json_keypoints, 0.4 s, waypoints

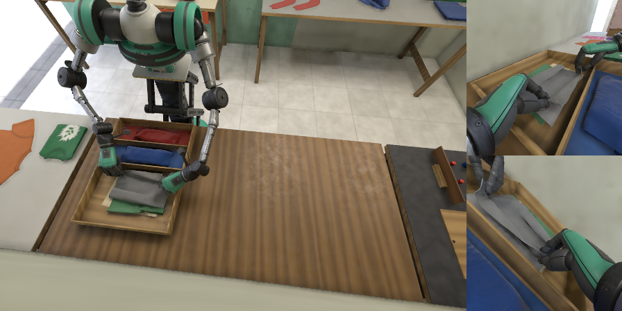R 550 -99 37, 29 10 -95, 91 29 31, 0, tips 16 44 124, 23 52 126, 6 47 126, -13 47 122, -28 49 109. L 568 125 51, -24 -59 -77, -79 58 -20, 0, tips 13 -44 125, 21 -53 126, 9 -53 128, -12 -47 122, -27 -49 110. Base. Camera 890 482 962, -48 -5 -88, -11 99 1
{"right": {"points": [515.2, -111.0, 150.7, 541.0, -101.7, 33.5, 559.1, -96.0, 39.6], "thumb": [16.3, 43.6, 124.3], "index": [23.1, 52.3, 126.2], "middle": [5.6, 47.3, 125.6], "ring": [-12.8, 47.3, 121.5], "little": [-27.5, 48.7, 109.2]}, "left": {"points": [596.4, 195.8, 143.6, 559.8, 130.9, 49.1, 575.6, 119.2, 53.1], "thumb": [13.0, -43.7, 125.1], "index": [21.4, -53.1, 126.5], "middle": [8.8, -52.8, 127.8], "ring": [-12.1, -46.8, 121.9], "little": [-27.1, -49.5, 109.6]}, "base": [0.0, 0.0, 0.000]}

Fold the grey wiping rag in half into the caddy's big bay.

{"right": {"points": [517.4, -111.4, 163.5, 544.4, -102.3, 46.5, 562.5, -96.5, 52.9], "thumb": [19.3, 75.0, 107.8], "index": [18.8, 32.7, 117.0], "middle": [4.9, 37.8, 120.2], "ring": [-12.8, 47.2, 121.5], "little": [-27.0, 49.3, 109.1]}, "left": {"points": [596.8, 198.2, 153.1, 562.3, 129.5, 60.4, 578.7, 118.8, 64.4], "thumb": [19.1, -80.2, 107.2], "index": [19.1, -31.6, 116.1], "middle": [4.7, -37.9, 119.7], "ring": [-12.1, -47.3, 121.9]}, "base": [-0.1, -0.2, 0.000]}
